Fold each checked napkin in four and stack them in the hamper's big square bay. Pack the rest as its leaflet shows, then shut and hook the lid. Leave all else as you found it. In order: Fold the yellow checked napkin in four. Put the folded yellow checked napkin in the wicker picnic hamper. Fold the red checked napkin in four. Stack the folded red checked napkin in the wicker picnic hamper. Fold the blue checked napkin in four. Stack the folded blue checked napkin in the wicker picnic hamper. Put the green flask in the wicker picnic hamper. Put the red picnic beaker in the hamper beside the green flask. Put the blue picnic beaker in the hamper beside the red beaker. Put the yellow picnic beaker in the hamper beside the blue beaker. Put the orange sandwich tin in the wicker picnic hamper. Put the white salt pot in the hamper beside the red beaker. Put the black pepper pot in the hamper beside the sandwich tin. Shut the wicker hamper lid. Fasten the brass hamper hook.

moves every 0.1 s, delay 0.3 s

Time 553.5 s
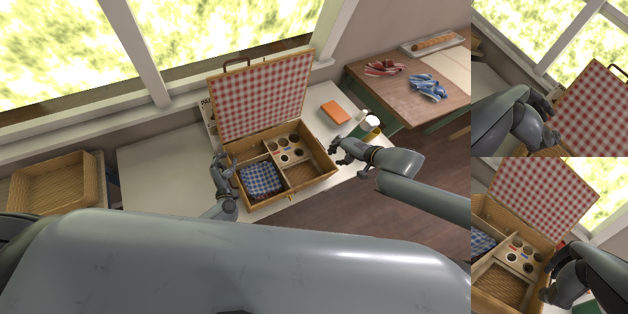C563 R597653329497600509468491594026t516525624i525568625m506568625r487540566e628557232 L494657330546518587588506453026t517475624i525432625m506432624r487459566e429618227 E506563

R500500500500504500500 L498503499497494499500e506502503
hold
hold
hold
hold
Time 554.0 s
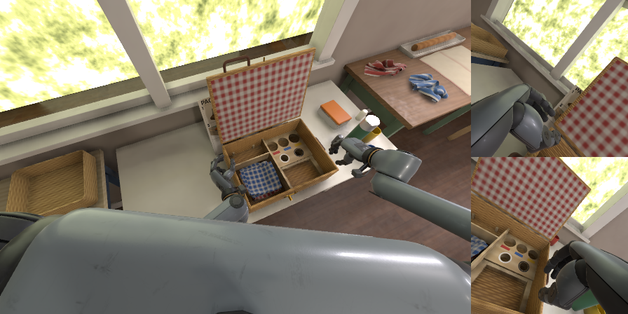C563 R597653329498600510481490598026t516525624i525568625m506568625r487540566e627562228 L491660329529526592595500470026t517475624i525432625m506432624r487459566e435619227 E506563

hold
L499499501
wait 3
B499500497
B498500490
B497500480
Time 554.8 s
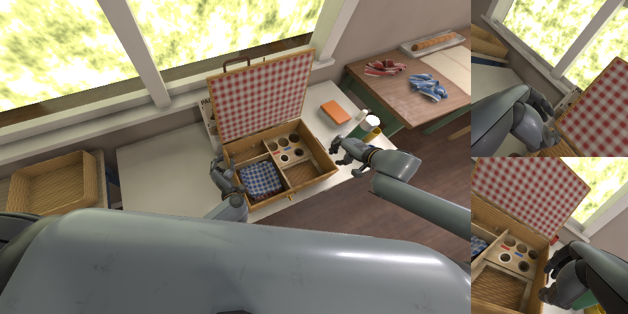C563 R597653329498600510481490598026t516525624i525568625m506568625r487540566e627562228 L491660330529526592595500470026t517475624i525432625m506432624r487460566e435619227 E506563

L501499499 B495500470
R501500498 B493500461
B491500454
B489500447
L500500499 B488501441
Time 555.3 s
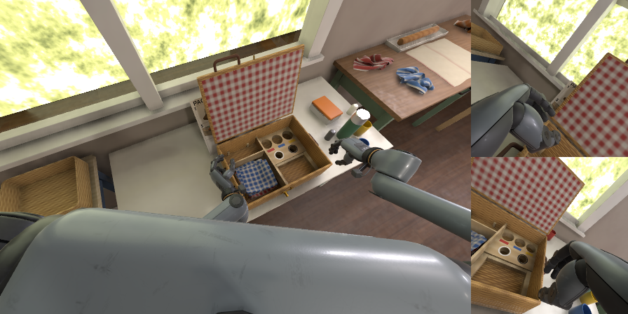C563 R597653329498600509480490598026t516525624i525568625m506568625r487540566e627562230 L491660329529526592595500470026t517475624i525432625m506432624r487460566e435619226 E506563

R500499499 B488501434
L500500500 B487501429
B486501426
B485501423
B484501420
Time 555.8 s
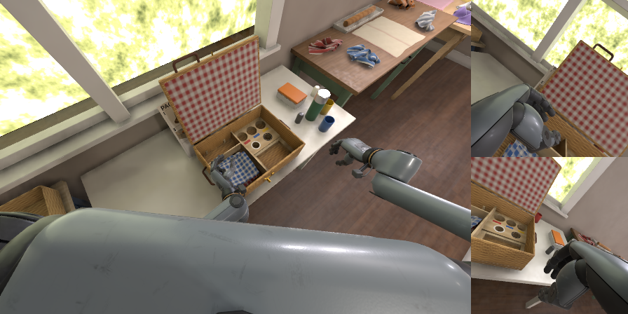C563 R598653329498600510481490598026t516525624i525568625m506568625r487540566e627562232 L491660330529526592595500470026t517475624i525432625m506432624r487460566e435619226 E506563

L500500499 B484501418
B485501418
B485501419
B485501422
B485501425
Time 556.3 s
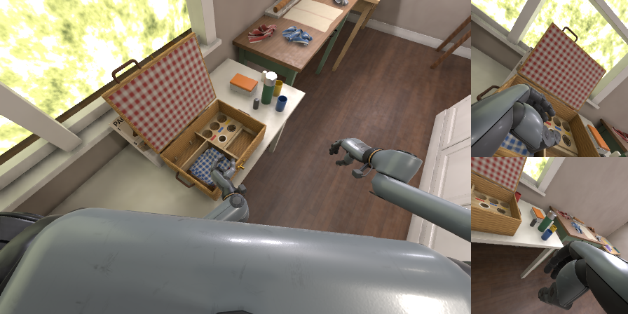C563 R598653329498600510480490598026t516525624i525568625m506568625r487540566e627562233 L491660330529526592595500470026t517475624i525432625m506432624r487460566e435619226 E506563

B486501430
B487501435
B489501441
L499500501 B490501447
B491501455
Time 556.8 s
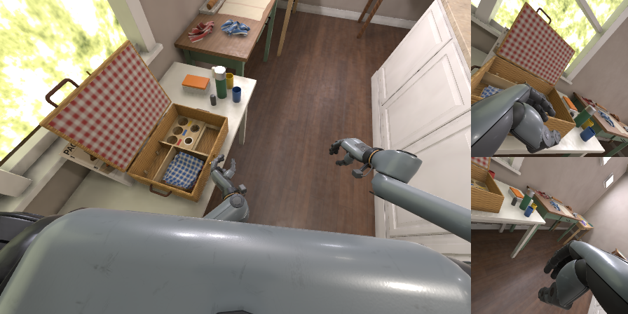C563 R598653329498600510480490598026t516525624i525568625m506568625r487540566e627562232 L491660330529526592595500470026t517475624i525432625m506432624r487460566e435619227 E506563

R499500501 B493501463
L499500500 B495501472
R499500501 B496501481
B498501490
R499500502 L499500500 B501501497
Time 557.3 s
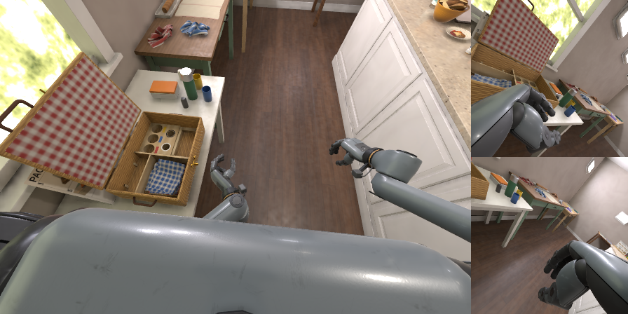C563 R598653329498599510481490598026t516525624i525568625m506568625r487540566e627562230 L491660330529526592595500470026t517475624i525432625m506432624r487460566e436619227 E506563

B506501500
B514501501
L500501502 B523501500
B531500498
R500502503 B537500496
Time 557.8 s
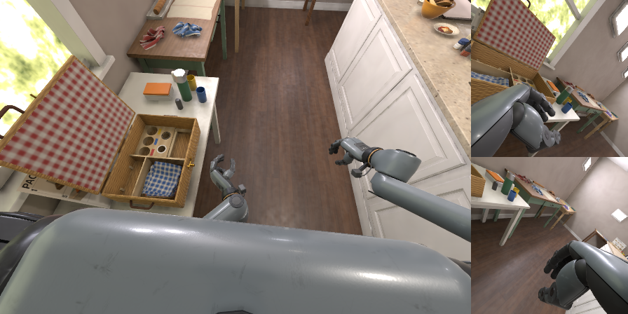C563 R597653330498599510480490598026t516525624i525568625m506568625r487540566e627562228 L491659330529526592595500470026t517475624i525432625m506432624r487460566e435619227 E506563

B544500497
B550500498
B555500498
B560500499
B564500500
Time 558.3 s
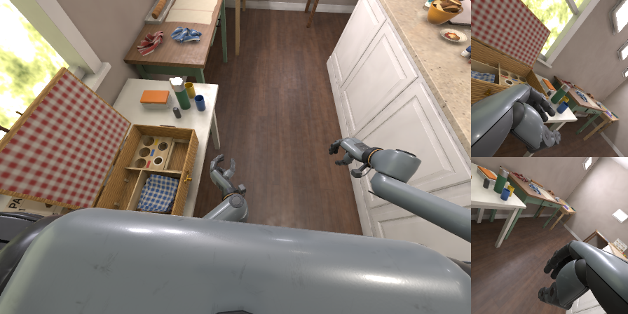C563 R597653329498599510481490598026t516525624i525568625m506568625r487540566e627562225 L491660330529526592595500470026t517475624i525432625m506432624r487460566e435619225 E506563

B567500500
B569500500
B570500500
B570500500
B569500501
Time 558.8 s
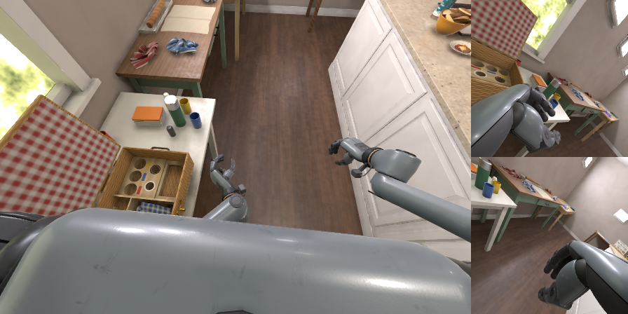C563 R597653329498600510481490598026t516525624i525568625m506568625r487540566e627562224 L491660330529526592595500470026t517475624i525432625m506432624r487460566e435619223 E506563

B567500501
B565500501
B561500501
B557500501
B552500501
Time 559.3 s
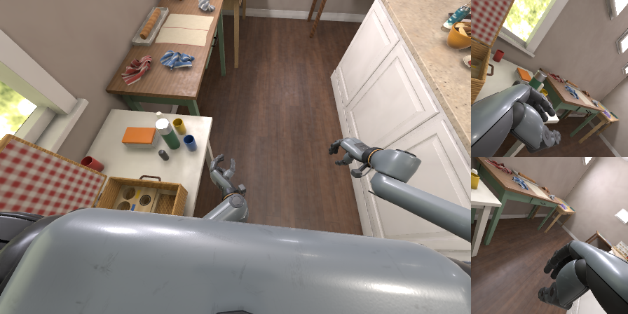C563 R597653329498600510480490598026t516525624i525568625m506568625r487540566e627562224 L491660329529526592595500470026t517475624i525432625m506432624r487460566e435619223 E506563

B546500500
B539499500
B533499500
B526500502
B517500503
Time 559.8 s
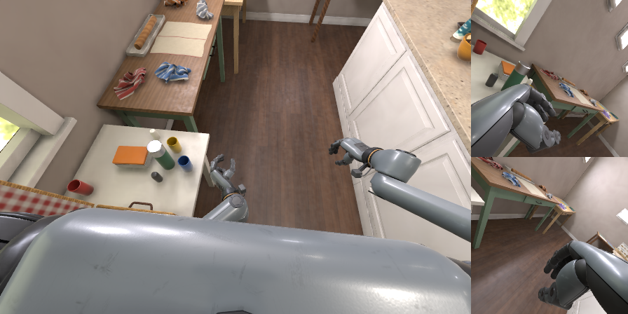C563 R597653329498600509480490598026t516525624i525568625m506568625r487540566e627562225 L491660329529527592595500470026t517475624i525432625m506432624r487460566e435619224 E506563

B509500502
B503500503
B501500511
B502500523
L499500501 B505500536
